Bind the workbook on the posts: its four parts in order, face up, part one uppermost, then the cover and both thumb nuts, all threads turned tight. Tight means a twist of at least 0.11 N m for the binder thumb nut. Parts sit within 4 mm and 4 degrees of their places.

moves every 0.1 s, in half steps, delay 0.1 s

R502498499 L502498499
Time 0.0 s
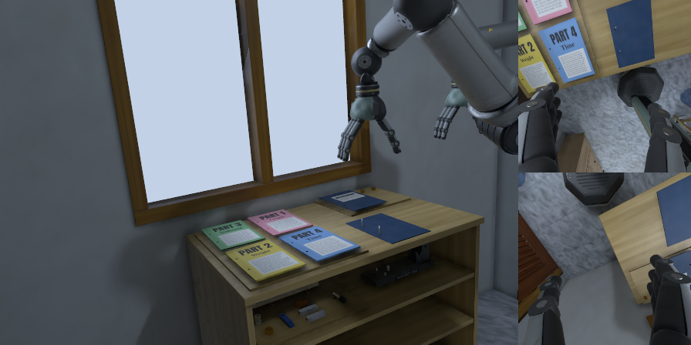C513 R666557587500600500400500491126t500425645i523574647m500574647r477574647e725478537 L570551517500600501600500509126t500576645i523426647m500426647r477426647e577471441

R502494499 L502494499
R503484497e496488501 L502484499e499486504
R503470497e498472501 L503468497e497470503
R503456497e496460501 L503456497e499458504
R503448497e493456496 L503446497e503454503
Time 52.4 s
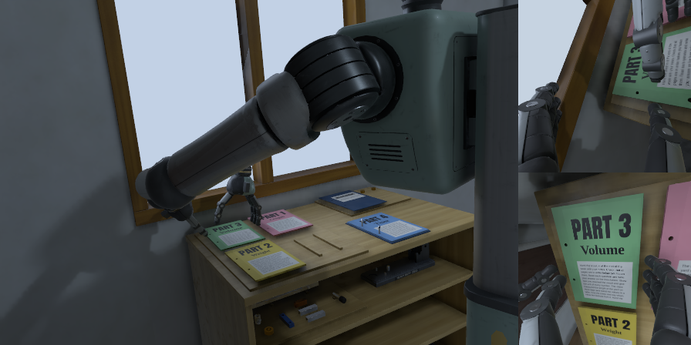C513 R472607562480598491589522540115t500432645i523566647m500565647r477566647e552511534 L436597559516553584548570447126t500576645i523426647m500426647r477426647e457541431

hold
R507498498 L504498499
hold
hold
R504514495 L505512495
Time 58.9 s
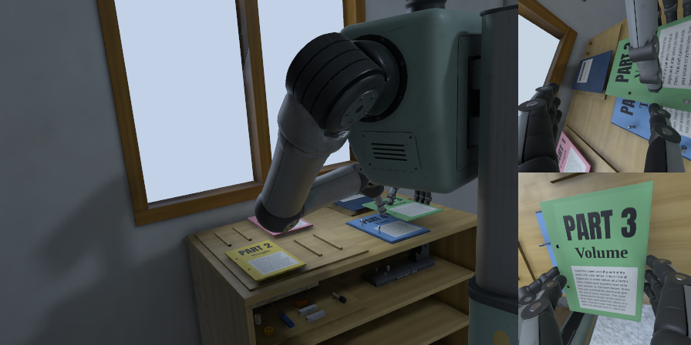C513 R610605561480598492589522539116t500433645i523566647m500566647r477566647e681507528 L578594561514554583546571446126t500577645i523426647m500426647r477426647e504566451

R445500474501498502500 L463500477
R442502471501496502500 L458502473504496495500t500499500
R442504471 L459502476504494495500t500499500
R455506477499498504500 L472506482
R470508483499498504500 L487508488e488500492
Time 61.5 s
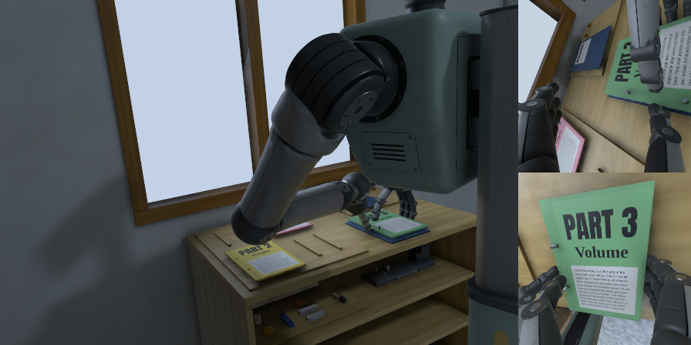C513 R597614555480598491588521542116t500432645i523566647m500566647r477566647e671507539 L563604554513554583547571447126t500576645i523426647m500426647r477426647e492568442

Ri500492502 L508502500
R491498493
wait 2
R493496496
R497496497 L505498497
R501496498 L501496496
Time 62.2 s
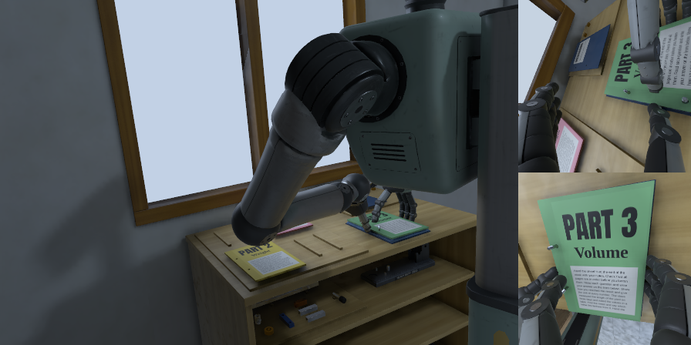C513 R597615555480598491588521542115t500433645i523565647m500565647r477565647e671507539 L563604554513554583548570447126t500575645i523426647m500426647r477426647e492568442

R504496501r500494501 L497494495
R504496501 L495494495
R504494499i500497501m500497501 L495494495
R504488499i500499500m500499500r500499500 L495490495
R502476499i500501499m500503499r500504499 L495478496
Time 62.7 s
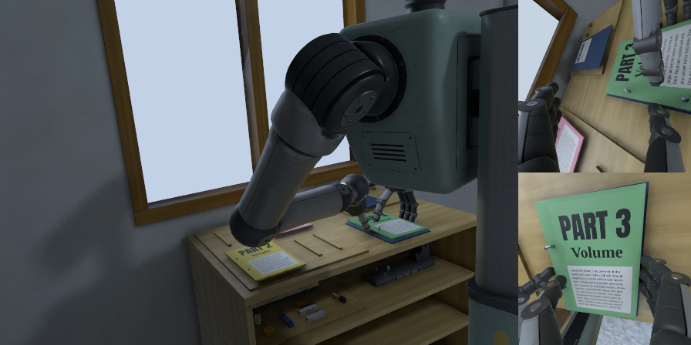C513 R598615556479597491588522542110t500432645i523560648m500560648r477560648e672507538 L562603553513553584549570448126t500576645i523426647m500426647r477426647e491568441

R499464498i500504499m500505499r500505499 L495464496e491492504
R480452488i500506498r500505499 L480452488e478490496
R459450478i500505499m500504499 L458450480
R433468466m500502499 L430470468
R412490458r500501500e433490554 L413492456e438496439
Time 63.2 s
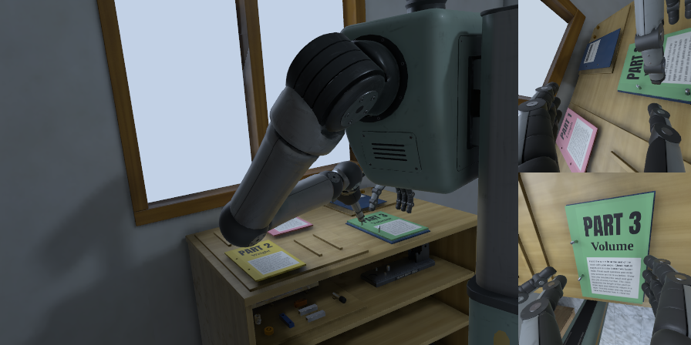C513 R592605553479597491588523542115t500433645i523565647m500565647r477565647e673506538 L556593550513553584549570449126t500576645i523426647m500426647r477426647e486567439

R403500454e415488563 L404502452501500498500e433490429
R403500454e406488559 L401502453e437486428
R406502450498500499500 L405504454e442482427
R405500452 L405504452e444476428
R405500452 L404504452e448472427
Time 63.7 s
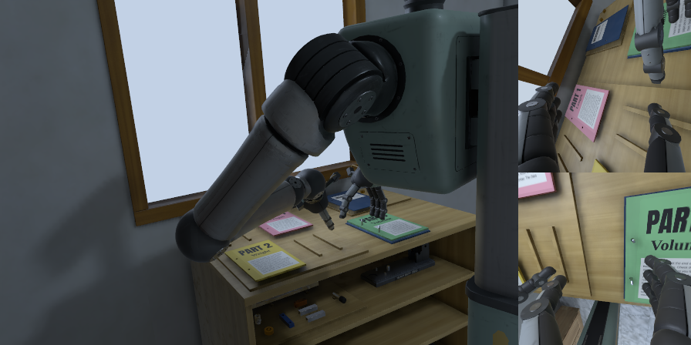C513 R566605541480598491588522542116t500432645i523566647m500566647r477566647e650503553 L530594538513552584550570449126t500576645i523426647m500426647r477426647e469564420

R405502452 L403502454e452468428
R403500454 L403502454e456464427
R403500454 L403502454e462460429
R405500452 L405502452e465458432
R407500453499498502500 L405502452
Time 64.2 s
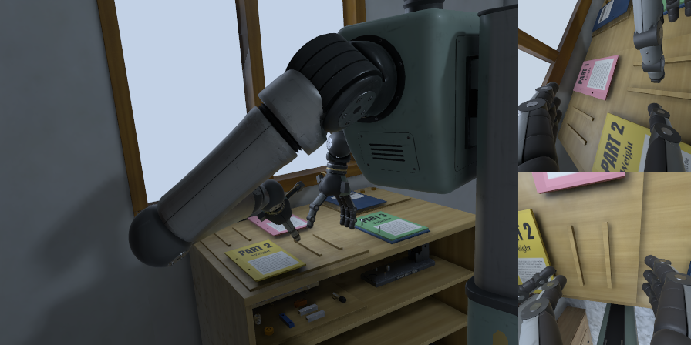C513 R540606529480598491588522542116t500432645i523566647m500566647r477566647e619503561 L504595526513552584550570449126t500576645i523426647m500426647r477426647e456555399

R407500455 L403502454
R405500454500500500500 L403504454498500499500
R407502455 L405504454
R407502455 L405502454
R415500457 L414502459e489460457
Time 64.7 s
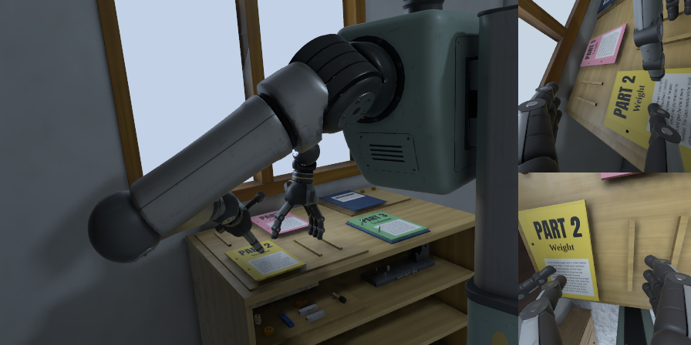C513 R514607517480598490588522543116t500432645i523566647m500566647r477566647e590506558 L477596513513553584550570448126t500576645i523426647m500426647r477426647e450544381

R427500463 L427502465
R449500475 L447500474
R469500485 L468500482
R487498494 L486500492
R499498498
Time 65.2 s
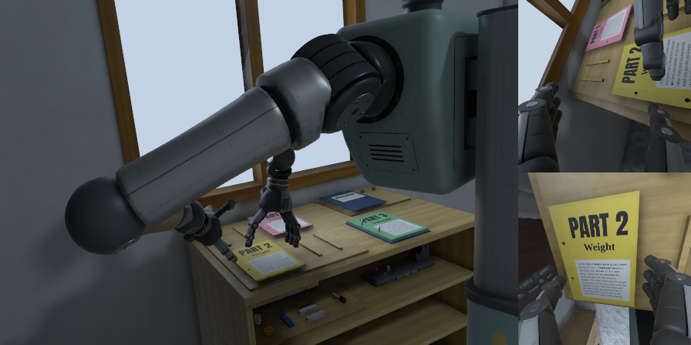C513 R498607509480598491588522543116t500432645i523566647m500566647r477566647e572508550 L461596505513553584550570448126t500576645i523426647m500426647r477426647e449536372

hold
hold
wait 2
R501498502
R501500502
hold
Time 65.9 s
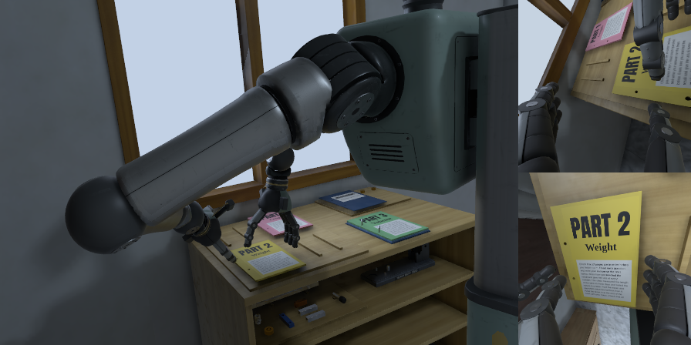C513 R498607510480598491588522543116t500432645i523566647m500566647r477566647e572508550 L461597506513553584550570448126t500576645i523426647m500426647r477426647e449536372

hold
hold
R502514499 L507512498501498498500
R502528499500498500500 L509528496
R502530499 L509532498500498500500
R501522498 L506522502
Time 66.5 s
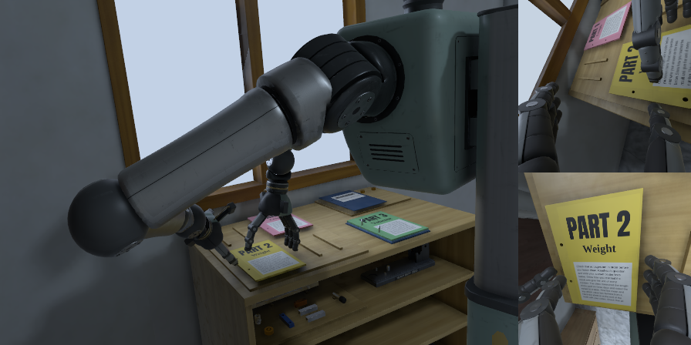C513 R498611510480598491588522543116t500432645i523566647m500566647r477566647e571510550 L462600505513553584551569449126t500576645i523426647m500426647r477426647e449538372

R499514498 L508512502
R495504496 L510502503
R493498496 L512500503
R493498496 L512500503
R495498496 L512498503
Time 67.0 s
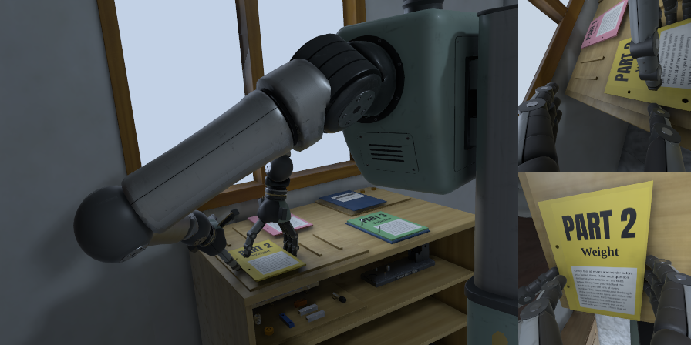C513 R497614509480598491587522543117t500432645i523567647m500567646r477567646e569512548 L463603506512553584551569449126t500575645i523426647m500426647r477426647e450540373

R495498496 L513498506
R497496497i500497501m500497501r500497501
R497494495i500496501r500496501 L512496503t500501499
R497490495i500495501m500495502r500494501 L510490503
R497484497i500494501m500494502r500494502 L510484503
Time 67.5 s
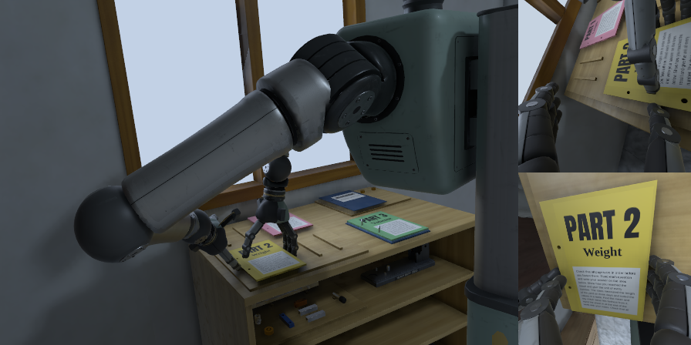C513 R496614509481598491588521543120t500432645i523570646m500570645r477570646e569512548 L464603506512554583550569448126t500575645i523426647m500426647r477426647e450540374

R497478497i500493501m500493502r500493502 L509480505t500501500
R497476495m500493502r500492502 L510480503
R497482495i500493502m500492502 L510484503
Ri500493502r500492502 Lt500499501
Rm500492502r500491502 Lt500498501
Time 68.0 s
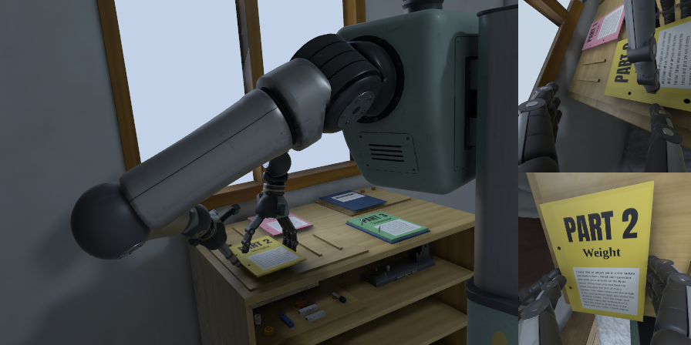C513 R496610509481598491588521543118t500432645i523568646m500568646r477569646e569510548 L464600506512554584549570448126t500577644i523426647m500426647r477426647e450538373

Ri500493502m500492502
R497494497m500492502 L512494503
R502484499i500493502m500492502r500491503 L517484507
R512472503i500493502m500492502 L526472512t500499500
R532468513m500492502 L546468521
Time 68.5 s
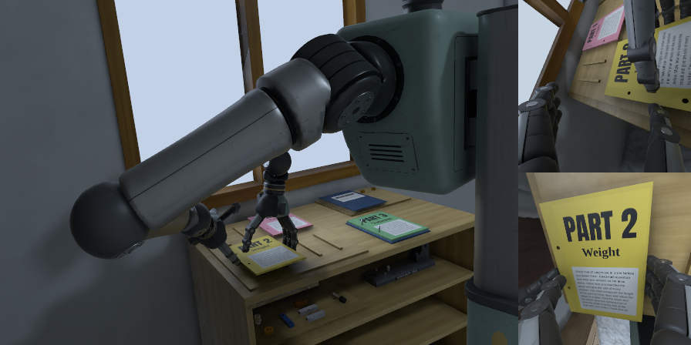C513 R497609509481598491588521543117t500432645i523567646m500567646r477567646e571508549 L465598506512554583549570448126t500576645i523426647m500426647r477426647e449538373

R552470523499502504500i500493502e552476527 L568470532503500497500t500499500e497512532
R572480531r500492502 L590480542
R587490539 L603490548
R594496541 L610494552
R596496542 L612494553
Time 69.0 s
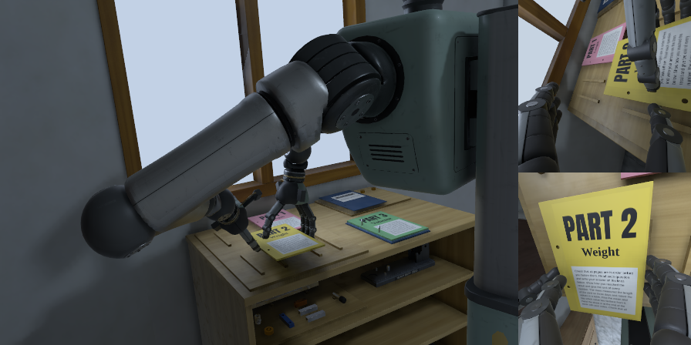C513 R513604517481598491588521543116t500432645i523566647m500566647r477566647e586505557 L481594514513554583548570448126t500575645i523426647m500426647r477426647e449542382

R596496544499502502500r500492501 L612496551503500497500e526550578
R596496544 L615496549e531548582
R596496542m500492501 L615496549e539548582
R596496542i500493501 L613496549501498496500e545548582
R596498544499502504500 L612494551e551546583
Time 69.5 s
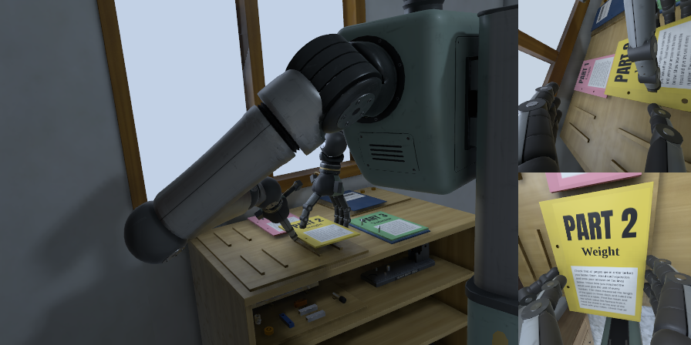C513 R540605529481598491588521542116t500432645i523566647m500566647r477566646e617504561 L508594527513554583547570447126t500575645i523426647m500426647r477426647e456554401

R594498543 L613496549e555542582
R594496541m500493502 L613496549504500495500t500500501
R594496541m500493502 L611496548
R594496541 L611494548e571526580
R594496541501502502500 L611494548503498497500e573518581
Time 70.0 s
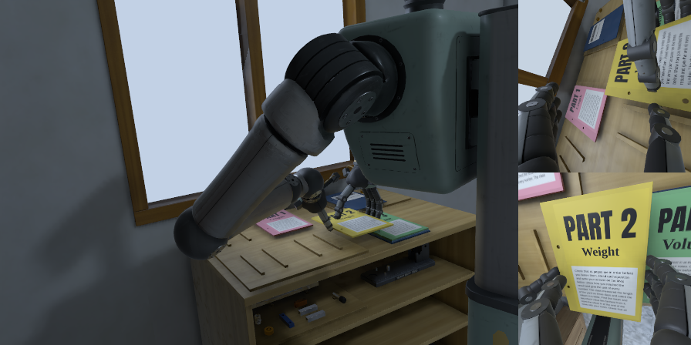C513 R568605542480597491589522541116t500432645i523566646m500566646r477566646e649504553 L535594541514554583547570446126t500576645i523426647m500426647r477426647e470564422

R594496543m500493502 L611494548e577512580
R592496543 L609494548t500499500e579508574
R592496541i500494502 L607492547e582502571
R587496539 L602492544504498495500e581498565
R574496534 L591494538e574494554
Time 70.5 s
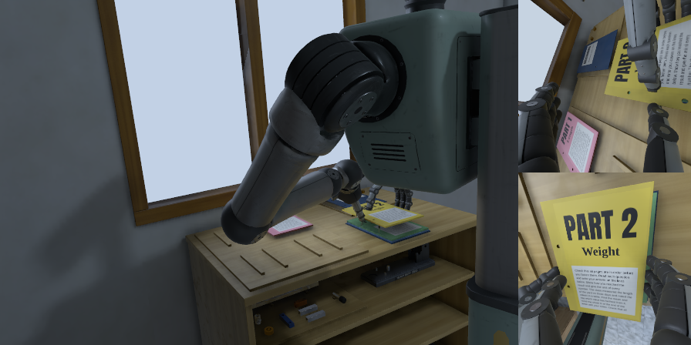C513 R595605554479597491589522540116t500433645i523566646m500566647r477566646e673506537 L562594554514554583546571446126t500575645i523426647m500426647r477426647e489566442

R559496525r500492503 L574494532e565492543
R541496516499500502500 L556494522502500494500t500499500e549494531
R524496509 L540492513
R508496502i500493501r500492502 L523492507
Rm500492502
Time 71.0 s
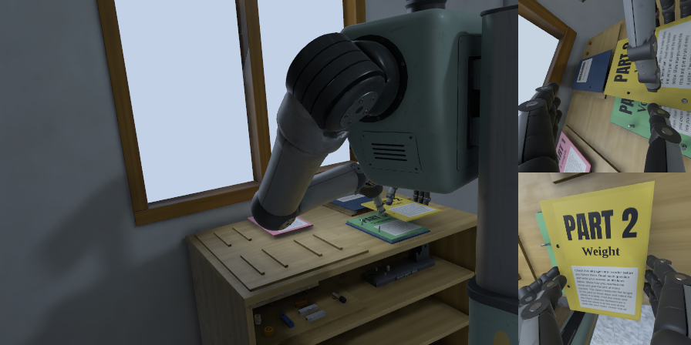C513 R611605562479597491589523540116t500433645i523566647m500566647r477566647e681507528 L578594561515554583545571445126t500575645i523426647m500426647r477426647e502565452

Ri500493501
hold
R491498493 L507494498
R482498489r500492501 L497496495t500500499
R471498484 L486498490504496495500t500500499
R459500478500498500500 L472502482t500501500
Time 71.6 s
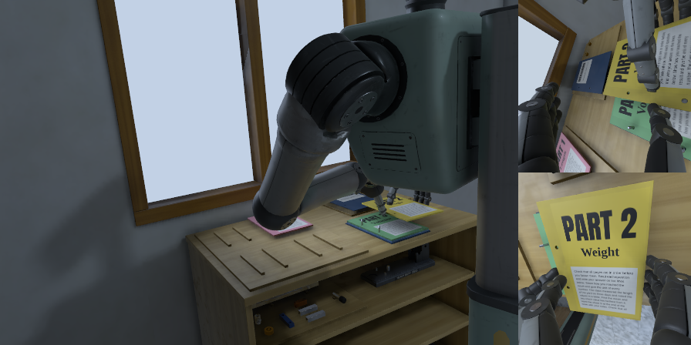C513 R610605562479597491589522540115t500433645i523566646m500566647r477566647e681507529 L578594561515554583545571445126t500575645i523426647m500426647r477426647e502565452

R447502474m500493501r500493501 L463502477502496494500
R440502470500498500500 L455504475502494492500t500500501
R444504471 L459504476e466504474
R457506477499498502500 L473508480e474502480
R470510483i500494502 L485508487502496494500e489502488
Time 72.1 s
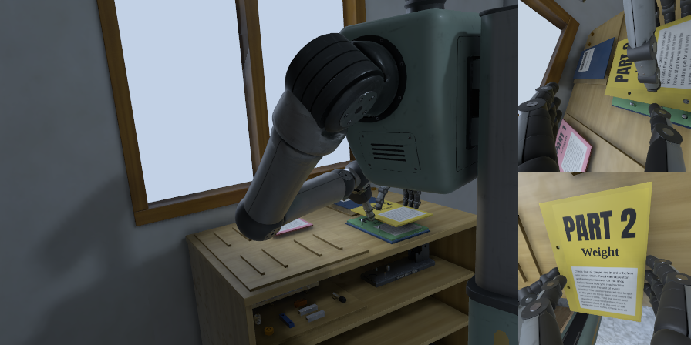C513 R599607556481598491589521541115t500432645i523565646m500566646r477566646e675506536 L566596555515554583547570447126t500577645i523426647m500426647r477426647e493567444

R482512489r500493502 L497510495t500499501
R490510493 L506508500
R493508494i500494502 L508506500t500498501
R493506496m500493502 L508504500
R491502495 Lt500499500
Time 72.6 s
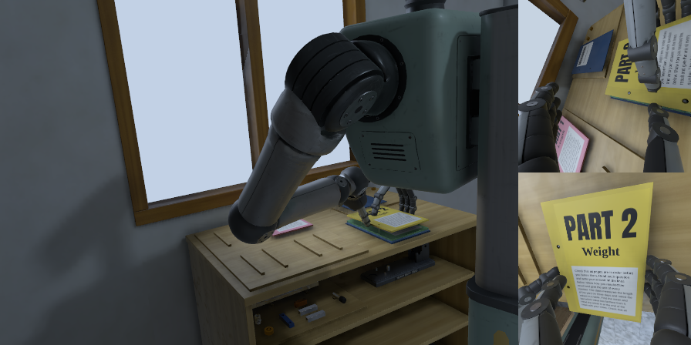C513 R596610555481598491589521541116t500432645i523566647m500566646r477566646e672506539 L563600554514554583548570447126t500576645i523426647m500426647r477426647e490567442

hold
hold
Ri500493501 L509496498
R493498494501498502500 L509498498504498495500t500500499
R493500494503498503500 L509500496505498495500
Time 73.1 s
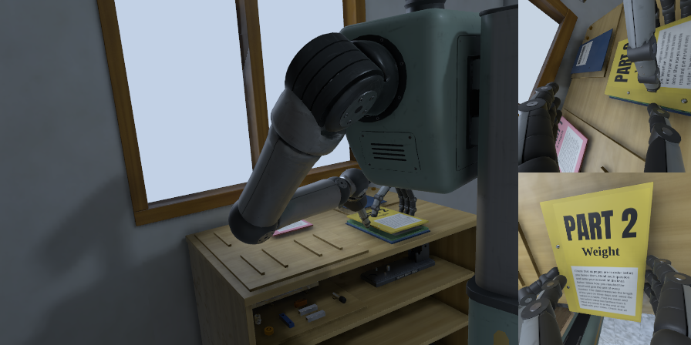C513 R596611555481598491589521541116t500433645i523566647m500566646r477566646e671506539 L563601554514554583548570447126t500575645i523426647m500426647r477426647e491567442

R491500493 L507498498
R491500493 L506496500t500501500
R491500495 L506498502503496497500
R491500495 L506500502
R491502495 L508504500t500501500
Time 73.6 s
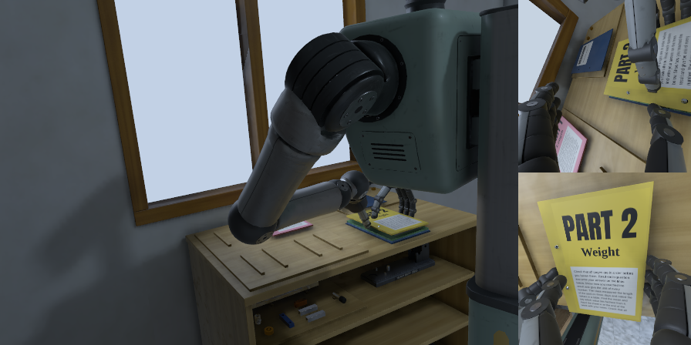C513 R596612555481598493588520542116t500433645i523566647m500566647r477566646e671506539 L563601554514553584548571448126t500575645i523426647m500426647r477426647e490567442

R493506494 L509506498
R493508494 L509506498
R493506494 L508506500
R491502493
R501498498500500500500 L501498498500500500500t500502499
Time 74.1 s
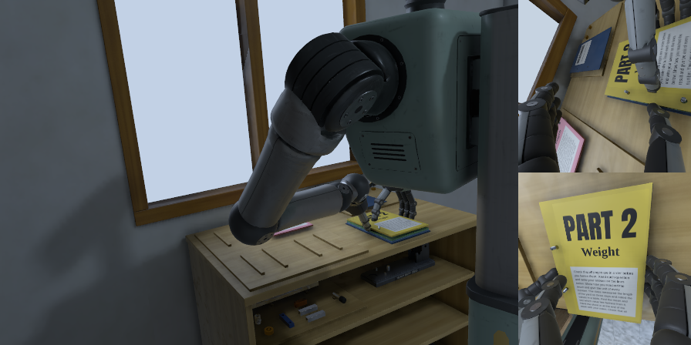C513 R596614555481598493589520542116t500433645i523566647m500566647r477566647e671507540 L563603553514553584548570448126t500574645i523426647m500426647r477426647e491567442

R501496498
Ri500495501r500494502 Lt500503499
Rm500496501
Ri500498501m500497501r500497501
Rm500498501
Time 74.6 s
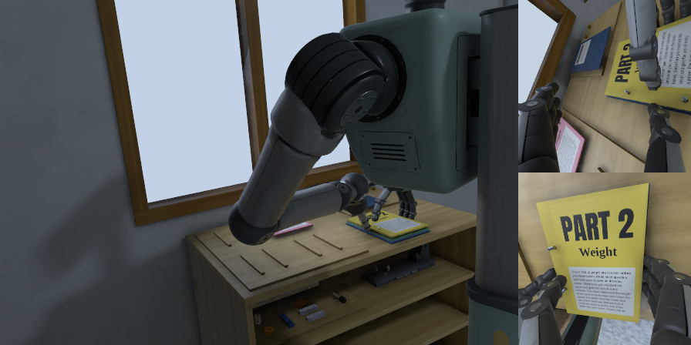C513 R597614555482598493589520542113t500432645i523563647m500563647r477563648e671507540 L563603553514553584547571447126t500576645i523426647m500426647r477426647e490567442

Ri500499500r500497500
R499496498i500499500m500498500r500498500 L499498496
R502496499m500499500 L497496495
R504496499i500500499r500499500 L495496495
R504496499i500502500 L493496494
R504496501m500502500r500502500 L493494496
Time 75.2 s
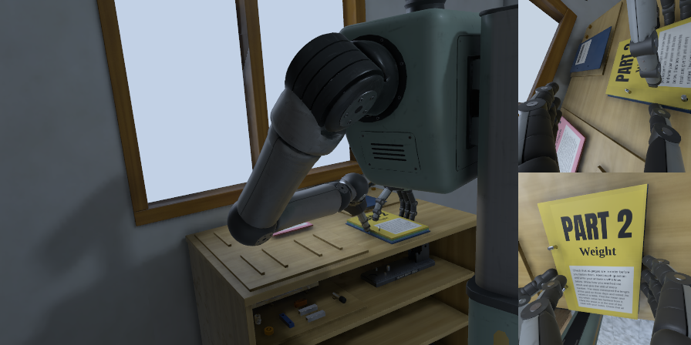C513 R597614555481598492588520542113t500433645i523563647m500563648r477563647e671507539 L562603553514553584548571448126t500577645i523426647m500426647r477426647e490567441

R504492501m500503499r500503499 L495492496t500499500
R502478499 L497480497
R498464499 L494466498
R476456504i500501500r500501500 L476456505
R451456511 L451458511e476490495
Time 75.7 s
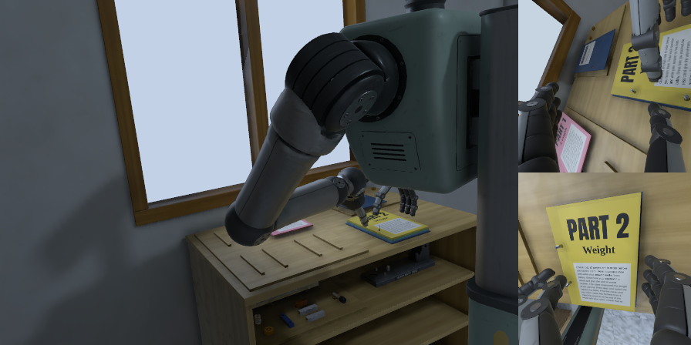C513 R597609556481598493589520542115t500433645i523566647m500566647r477565647e673506537 L561597553514553584548570448126t500576645i523426647m500426647r477426647e489567440

R424472520 L424474520e468488489
R405492527 L405494527e463488483
R399502527 L398504529e465486484
R399504527499500502500 L398502529e466482488
R399502525 L401502528501500498500e467480491
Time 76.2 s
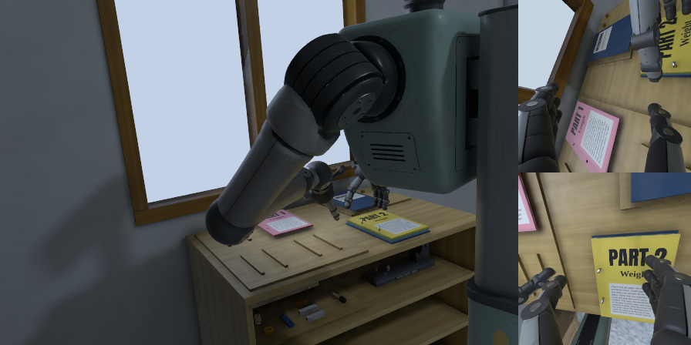C513 R572605564481598492589521542116t500432645i523567647m500566647r477566647e651504553 L535594561514553584548570448126t500576645i523426647m500426647r477426647e478563436

R399500525 L401502528e470478496
R399500527500502500500 L399504527e473476499
R399502527 L396502529
R396502529499500502500 L399504527498502499500
R399502527499500502500 L397502527
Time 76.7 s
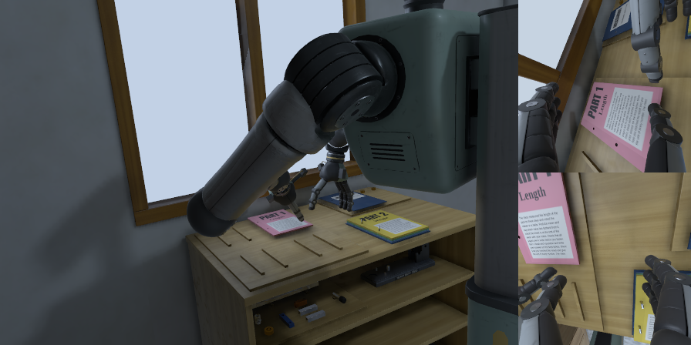C513 R544606572480598491589521541116t500432645i523567647m500566647r477566647e623505560 L507595569515553584548570447126t500576645i523426647m500426647r477426647e471557435

R401500528 L399502527
R403500526 L401502528e488468521
R410500522 L410502524e491468524
R419500521 L421500521e497472526
R442500515 L444500515e502480523
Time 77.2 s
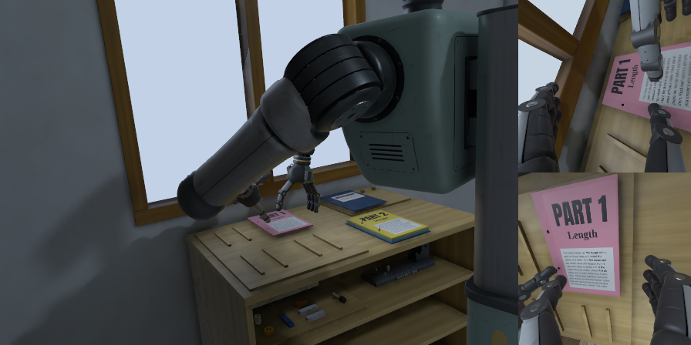C513 R521607579480598491589522541116t500432645i523567647m500566647r477566647e601506560 L484596576515553583548570447126t500576645i523426647m500426647r477426647e468551439

R464498509 L462498508e503484518
R484498504 L483498501
hold
hold
L502498499501500498500
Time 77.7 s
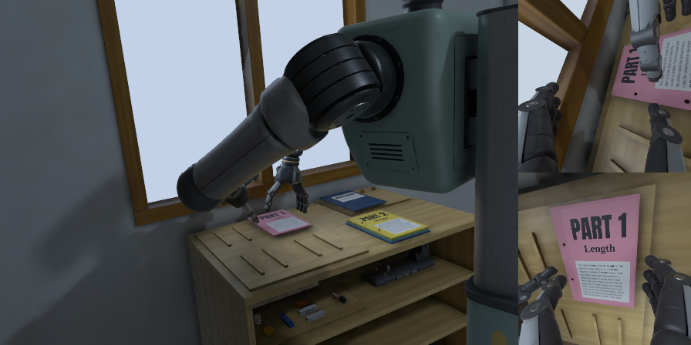C513 R513607581480598491589522541116t500432645i523567647m500566647r477566647e591507558 L477596578515553583548570447126t500576645i523426647m500426647r477426647e468548442

L501498498
hold
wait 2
R501496496
R500496494 L499498496
hold
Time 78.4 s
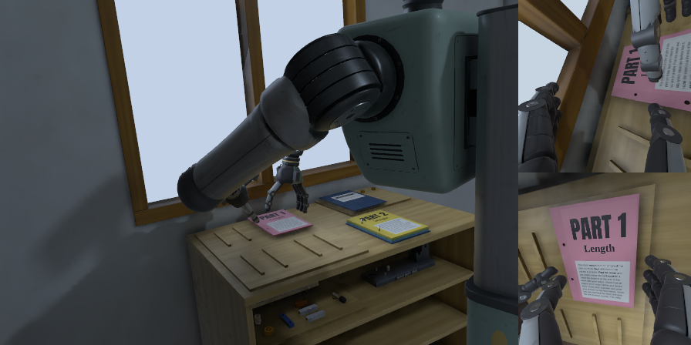C513 R513607581480598491589522541116t500432645i523567647m500566647r477566647e591507558 L477596578516553583549569447126t500576645i523426647m500426647r477426647e468548442

hold
hold
R499516496 L500510494500498500500
R498532493 L500524492
R498534493 L500530494500498500500
R497522497 L502522499
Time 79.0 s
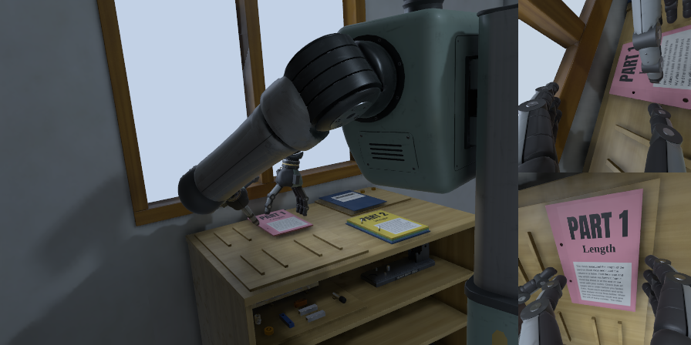C513 R513611580480598491589522541116t500432645i523567647m500566647r477566647e590509557 L477599577515553583549569447126t500576645i523426647m500426647r477426647e468549441

R497512495 L506512500
R495502495 L508504500
R492500491i500499500 L508500500
R490500491 L508498500
R491498493i500498500 L508498500
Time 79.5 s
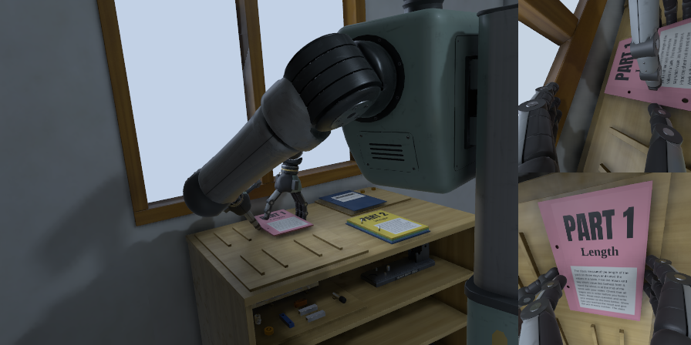C513 R512614580480598492589521541116t500432645i523567647m500567646r477567646e588511557 L478603578515553584549569448126t500576645i523426647m500426647r477426647e470550442

R491498493 L508496500
R493496494m500497501r500496501
R493494494i500496501m500496501 L508494500
R495488495i500495501m500495502r500495501 L508488500
R495484495i500494501r500494501 L508484500
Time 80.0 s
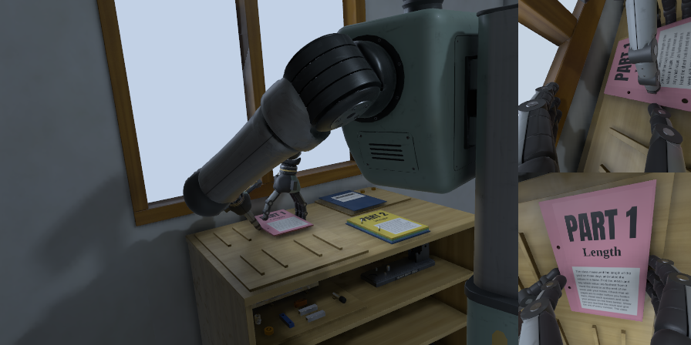C513 R511614579481598492589521541119t500432645i523569646m500569646r477569646e587511556 L478603578514554583549569447126t500576645i523426647m500426647r477426647e470550442

R495478495m500494502 L508478500t500500501
R494476492i500494501r500493502 L508476500
R493482494m500494501 Lt500499501
Rm500493501 L508490502t500498501
Ri500494502r500492502
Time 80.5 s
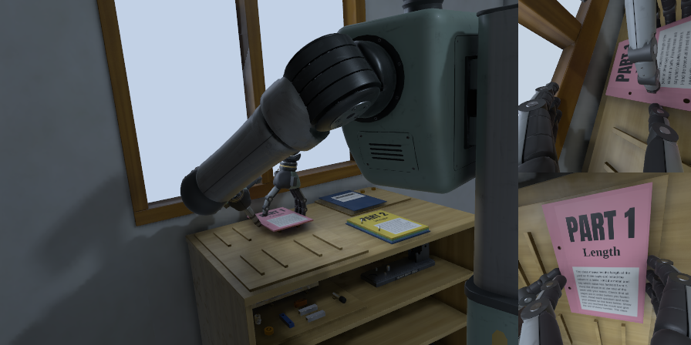C513 R511611579481598492589521541118t500432645i523567646m500568646r477568646e588509557 L478600578514554583548570447126t500577645i523426647m500426647r477426647e469549442

Lt500498500
R494494492i500494502m500493502
R498484491r500492502 L515484498
R507472491 L523472498503498497500
R527466487i500493502 L543466496
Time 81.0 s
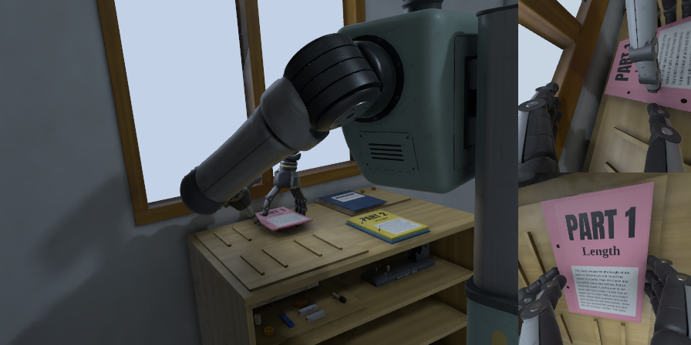C513 R512610579481598492589521541117t500432645i523567646m500567646r477567646e589509557 L478599578514554583548570447126t500575645i523426647m500426647r477426647e469549442

R549466483 L567466492e503508497
R570476480499500504500r500493502e579480516 L591476488e509516496
R590486478 L608486485503498497500e520526497
R599494474 L618494482t500501500e527532499
R600496477m500493502 L620494480503498497500e530530502
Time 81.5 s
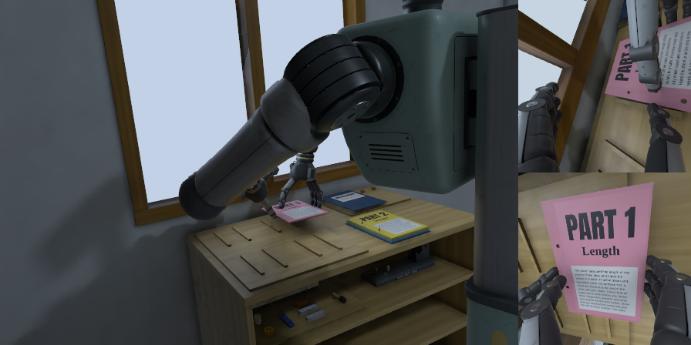C513 R528604576480598492589521540116t500432645i523566647m500566646r477566647e608504561 L495593575514554583548570447126t500575645i523426647m500426647r477426647e469552439

R601496475501498502500 L620496480
R601496475 L620496480
R603496475 L622494481503498497500
R603496475 L622494481505498497500e543524516
R601496475 L620494480e545520519
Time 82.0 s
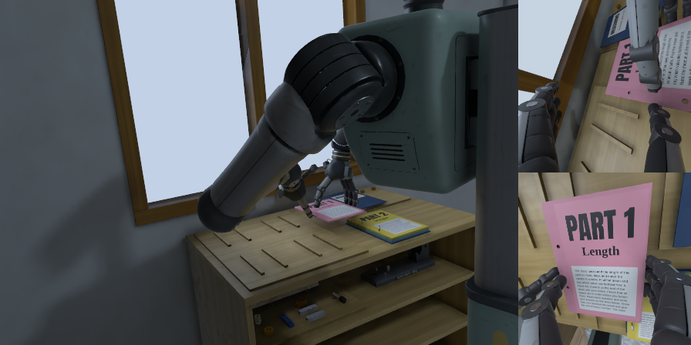C513 R557605571480598493589521541116t500432645i523566647m500566647r477566647e637503558 L524593570513554583547571447126t500576645i523426647m500426647r477426647e477559440

R601496475i500493501 L618494480t500499500e550520521
R603496475501500504500 L620494480e554518524
R603496475 L620494480e557514527
R601496475 L618492480e558510529
R596496476r500492502 L614494479503498497500
